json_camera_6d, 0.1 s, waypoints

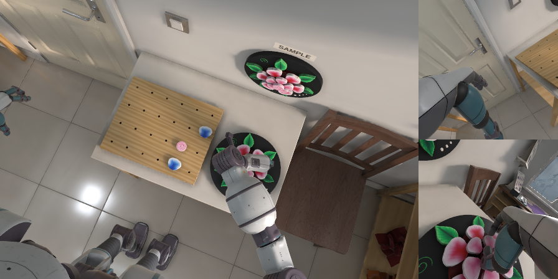R 187 107 1375, 3 22 97, 100 5 -4, 18, tips 24 31 134, 25 83 136, 9 55 79. L -706 -92 1227, 0 22 98, -36 91 -21, 119, tips 22 14 152, 30 -130 154, 6 -130 154. Base. Camera 1412, 0 -23 -97
{"right": {"position": [0.187, 0.107, 1.375], "rotation": [0.060, -0.973, 0.221, 0.998, 0.052, -0.040], "gripper": 0.018, "thumb": [0.024, 0.031, 0.134], "index": [0.025, 0.083, 0.136], "middle": [0.009, 0.055, 0.079]}, "left": {"position": [-0.706, -0.092, 1.227], "rotation": [0.932, 0.355, -0.076, -0.363, 0.908, -0.207], "gripper": 0.119, "thumb": [0.022, 0.014, 0.152], "index": [0.030, -0.130, 0.154], "middle": [0.006, -0.130, 0.154]}, "base": [0.000, 0.000, 0.000]}

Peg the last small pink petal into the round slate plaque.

{"right": {"position": [0.187, 0.106, 1.371], "rotation": [0.063, -0.970, 0.233, 0.998, 0.057, -0.034], "gripper": 0.002, "thumb": [0.024, 0.039, 0.131], "index": [0.027, 0.075, 0.133], "middle": [0.009, 0.055, 0.079]}, "left": {"position": [-0.706, -0.092, 1.227], "rotation": [0.932, 0.353, -0.080, -0.362, 0.907, -0.214], "gripper": 0.119, "thumb": [0.022, 0.014, 0.152], "index": [0.030, -0.130, 0.154], "middle": [0.006, -0.130, 0.154]}, "base": [0.000, 0.000, 0.000]}
